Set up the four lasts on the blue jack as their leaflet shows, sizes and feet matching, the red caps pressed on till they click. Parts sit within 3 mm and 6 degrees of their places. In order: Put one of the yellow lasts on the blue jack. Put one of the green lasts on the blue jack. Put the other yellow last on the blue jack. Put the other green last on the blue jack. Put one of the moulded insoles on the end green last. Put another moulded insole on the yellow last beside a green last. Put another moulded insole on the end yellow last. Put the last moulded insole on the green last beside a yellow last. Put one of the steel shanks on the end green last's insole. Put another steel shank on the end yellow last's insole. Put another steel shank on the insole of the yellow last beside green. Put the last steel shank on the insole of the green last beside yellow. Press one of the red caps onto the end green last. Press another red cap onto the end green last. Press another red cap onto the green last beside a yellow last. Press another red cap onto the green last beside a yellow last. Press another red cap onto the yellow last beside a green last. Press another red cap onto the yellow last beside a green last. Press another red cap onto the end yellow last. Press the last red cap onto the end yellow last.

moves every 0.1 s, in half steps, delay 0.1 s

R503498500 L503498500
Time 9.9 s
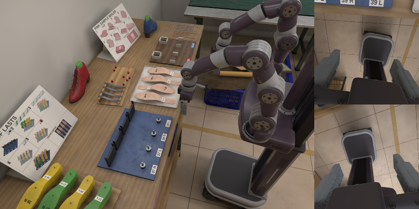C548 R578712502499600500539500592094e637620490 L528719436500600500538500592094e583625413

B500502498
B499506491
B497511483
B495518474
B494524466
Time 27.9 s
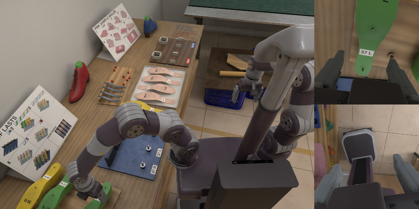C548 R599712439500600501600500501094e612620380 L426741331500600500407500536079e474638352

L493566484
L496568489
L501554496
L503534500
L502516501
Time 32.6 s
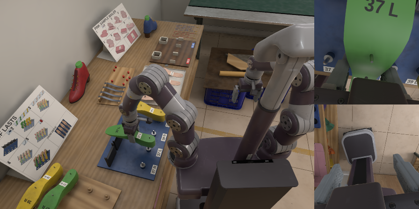C548 R599712439500600501600500501094e612620380 L461746410501600500527500596054e492630390

L504514498
L504518498
L504520498502498501500
L506518499
L506510499e491504508
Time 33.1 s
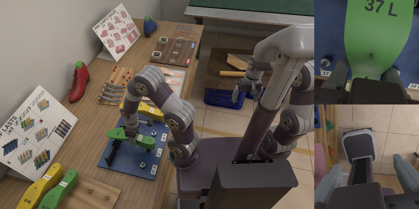C548 R599712439500600501600500501094e612620380 L461752410501600500527500596054e489632392

Le496498505
hold
hold
L502500501500500500530
hold
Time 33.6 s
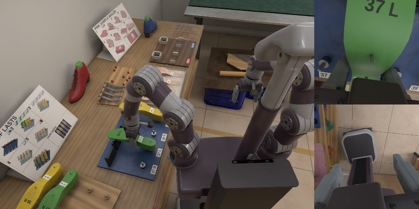C548 R599712439500600501600500501094e612620380 L462754410500600500526500596054e487633394

L501498498
hold
L501496498
L503484500
L503468500
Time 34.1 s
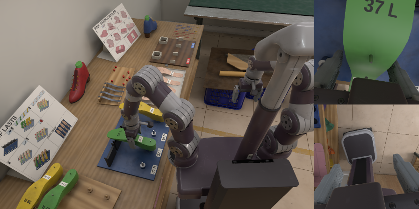C548 R599712439500600501600500501094e612620380 L462754410500600500526500596084e487633394

L501446498
L497428495500496500500
L477428484500478497500
L456438472501458493500
L439462464502446491500
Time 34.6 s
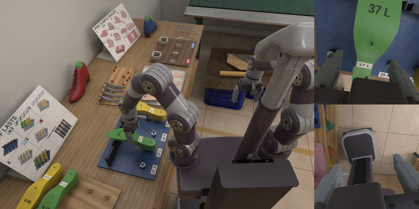C548 R599712439500600501600500501094e612620380 L460739409501600501520499598084e495626387

L432482463503442493500
L430494462505442494500
L430498462505440494500
L432498463507440495500
L432498463507440495500
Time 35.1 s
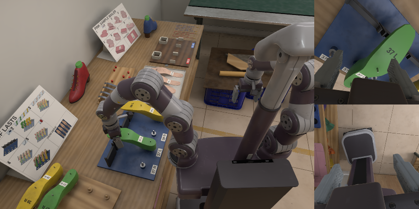C548 R599712439500600501600500501094e612620380 L442734399507600507468495595084e487628381

L430498462507442495500
L430500462507442495500
L429500463509440495500
L429500463509440495500
L429498463510442498500
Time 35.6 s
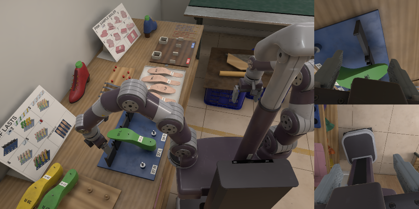C548 R599712439500600501600500501094e612620380 L424734389506598518423493564084e474633375

L429498463511442499500
L429498463513440500500
L428498462513440500500
L428498462513442500500
L426498464514442501500
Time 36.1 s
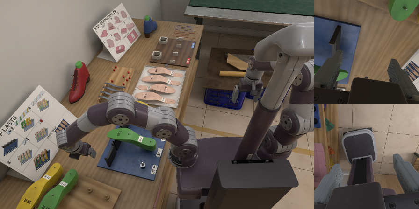C548 R599712439500600501600500501094e612620380 L403734378494595530401491508084e463642366

L426498464514442501500
L426498461513440500500
L426498461512440502500
L426498461510440503500
L426498461510440503500
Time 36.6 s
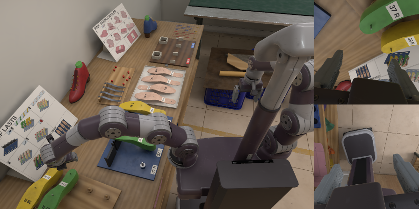C548 R599712439500600501600500501094e612620380 L383734368477591534411494455084e457650360

L426498458510440503500
L427498457509442505500
L430498459509444505500
L440496467506450505500
L451498471505460504500
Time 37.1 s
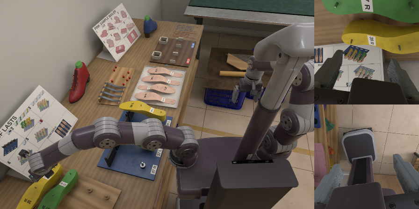C548 R599712439500600501600500501094e612620380 L365733357461588526442498418084e451658357

L465498480502470504500
L477498487502480504500
L489498494500490503500
hold
hold
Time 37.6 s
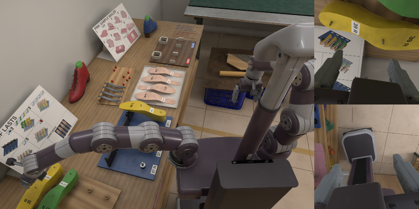C548 R599712439500600501600500501094e612620380 L357733352454587518464500407084e448663357

hold
L498500490500498500460
L492504478500498500460
L488516470500500500460
L488528467500500500477
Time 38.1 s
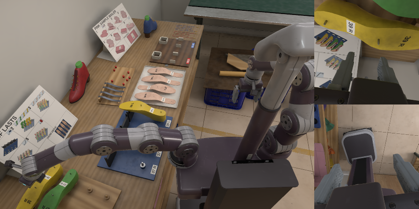C548 R599712439500600501600500501094e612620380 L355735348454587518464500407033e447667355

L492536478
L498538493
L503534500
L503524500
L503514500
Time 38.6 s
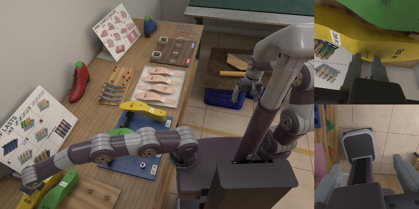C548 R599712439500600501600500501094e612620380 L354745345454587518464500407022e445675353

hold
hold
L502500501500500500478
hold
hold
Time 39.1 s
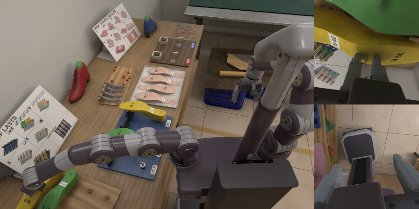C548 R599712439500600501600500501094e612620380 L354745345454587518464500407008e445675353

hold
L502498501
L502486501
L504470501
L503442503
L511422506502502501500
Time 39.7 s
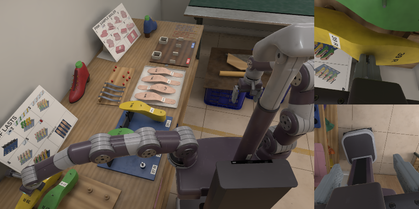C548 R599712438500600501600500501094e612620380 L354740345454587517465500406004e445672353

L529410521502510501500
L548410539502518501500
L564420554500524500500
L574436565500528500500
L580454572501530498500
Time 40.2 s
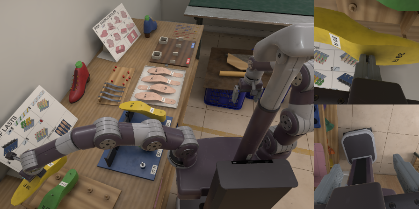C548 R599712438500600501600500501094e612620380 L364722354456587523452499412004e453655356

L585466573501534498500
L587472573501534498500
L589474574501534498500
L589474574501536498500
L589474574503536500500
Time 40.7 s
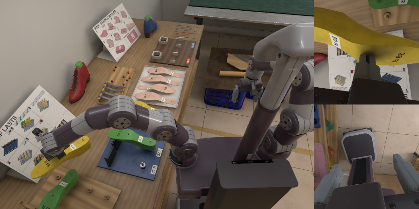C548 R599712439500600501600500501094e612620380 L385715374465587535428499431004e467638363

L589476574503534500500
L589476574501534498500
L589476572501534498500
L589478572501534498500
L590482573501536498500
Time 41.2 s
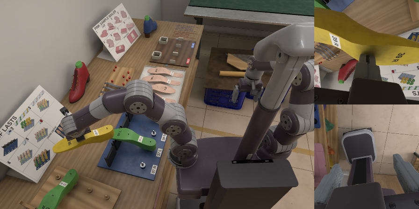C548 R599712439500600501600500501094e612620380 L408710394478587544410499456004e481628370

L590486573501536498500
L590490573501536498500
L592494571501536498500
L592498571501534498500
L593498570501534498500
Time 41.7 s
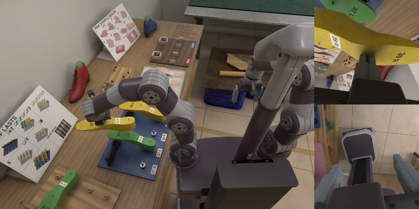C548 R599712439500600501600500501094e612620380 L431709414493587549401499487004e493623375

L591502568501534496500
L587512568501534496500
L576538559501530498500
L564560549503526500500
L552566537501520498500
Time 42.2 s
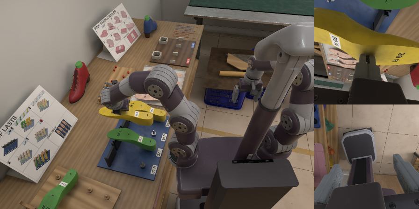C548 R599712439500600501600500501094e612620380 L452715432507587548401499516004e499623380

L541560528501516498500
L532544518501510498500
L522528510500506497500
L512510504498504499500
L506500499500502500500
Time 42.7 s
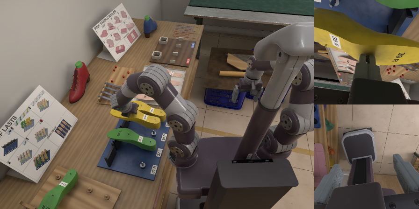C548 R599712439500600501600500501094e612620380 L460729438513587547404500527004e493627387

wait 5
L503494497
hold
hold
hold
L503502497500502497500
